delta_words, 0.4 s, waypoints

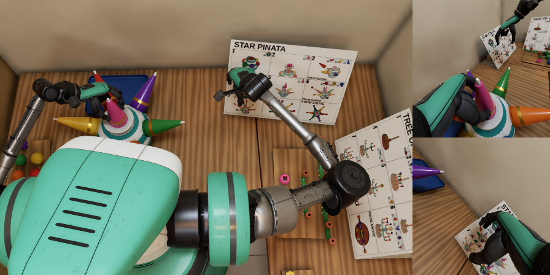R 92 1079 609, 1 100 0, -27 0 96, 69, tips 15 5 125, 24 89 125, 7 89 125, -10 40 66, -21 39 59. L -294 1065 534, 35 89 -27, -63 2 -77, 38, tips 16 -18 124, 24 -70 125, 7 -72 125, -10 -43 56, -22 -42 51. Base. Camera 1312, 0 92 38, 100 0 0

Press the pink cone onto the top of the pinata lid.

R down 1 away 1 tipaway 0 open 1t500500500i500499500m500500500r500500500l500500499 L down 17 near 1 tipaway 0 close 15t500472493i498513497m499513496r500500500l500500500 B500500500
